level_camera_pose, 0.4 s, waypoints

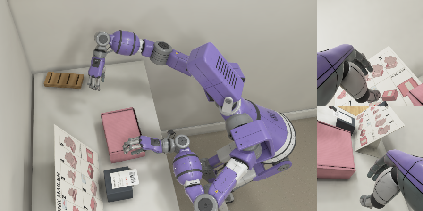R -271 1380 1307, -1 100 -4, -30 -4 -95, 44, tips 15 17 124, 21 77 125, 4 76 125, -12 77 122. L -113 1400 939, -83 54 -12, 54 84 8, 44, tips 15 -17 124, 21 -76 125, 4 -76 125, -13 -77 122. Base. Camera 1559, 1 76 65, 100 -1 0
R432845577499600496470496405044t500500500i500500500m500500500r500500500 L472850485417554488554584508044t500500500i500500500m500500500r500500500 B500500500

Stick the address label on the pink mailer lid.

Lm500500501 B439550521
